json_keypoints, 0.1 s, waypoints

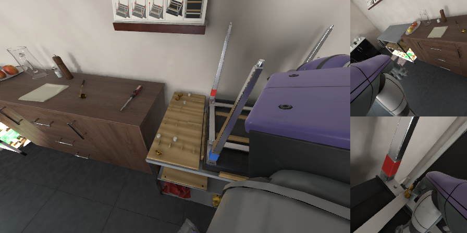R 18 -775 106, 0 -1 -100, -68 -73 0, 38, tips 15 10 124, 14 83 125, 6 43 74, -10 40 66. L 434 408 591, 0 0 -100, -100 0 0, 96, tips 15 12 123, 21 -106 124, 4 -106 125, -13 -107 122. Base. Head -50 45. Camera 150 -62 533, 45 -54 -71, -77 -64 0
{"right": {"points": [18.0, -774.5, 225.7, 38.1, -754.1, 105.6, -1.5, -796.2, 105.7], "thumb": [15.4, 10.3, 124.4], "index": [13.7, 83.0, 125.1], "middle": [6.2, 43.2, 74.1], "ring": [-9.9, 40.2, 65.7]}, "left": {"points": [434.1, 407.7, 710.6, 376.0, 407.7, 590.6, 492.0, 407.6, 590.5], "thumb": [15.0, 12.0, 123.1], "index": [21.1, -105.7, 124.2], "middle": [4.0, -106.2, 125.3], "ring": [-12.5, -106.9, 121.5]}, "base": [0.0, 0.0, 0.000], "head": [-0.872, 0.787]}

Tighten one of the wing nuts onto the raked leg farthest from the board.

{"right": {"points": [28.2, -782.9, 225.7, 47.8, -763.3, 105.7, 10.2, -804.0, 105.7], "thumb": [15.4, 10.2, 124.4], "index": [15.5, 77.4, 125.2], "middle": [6.2, 43.7, 73.6], "ring": [-9.9, 40.4, 65.5]}, "left": {"points": [434.4, 408.0, 710.3, 376.4, 408.0, 590.3, 492.4, 408.0, 590.3]}}
